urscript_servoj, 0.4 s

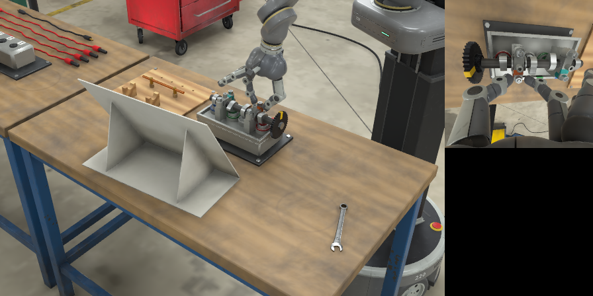R joints -10 34 -6 123 -20 25 77, 519 -1 937, 7 -14 -99, 41 -90 15, 22, tips 0 -24 176, 30 124 157, 0 21 178, -30 125 157. Torso joints 869. Base. Camera 1258 1239 1803, -36 -73 -58, -89 45 -1
servoj([-0.1795, 0.5890, -0.1050, 2.1400, -0.3529, 0.4297, 1.3494])
rq_move(219)
set_thumb([0.000, -0.024, 0.176])
set_index([0.030, 0.124, 0.157])
set_middle([0.000, 0.021, 0.178])
set_ring([-0.030, 0.125, 0.157])
set_torso([0.869])
set_base([0.000, 0.000, 0.0000])

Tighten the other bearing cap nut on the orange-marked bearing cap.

rq_move(236)
set_thumb([0.000, -0.022, 0.176])
set_middle([0.000, 0.013, 0.178])
set_ring([-0.030, 0.125, 0.156])
set_base([0.000, 0.000, -0.0001])
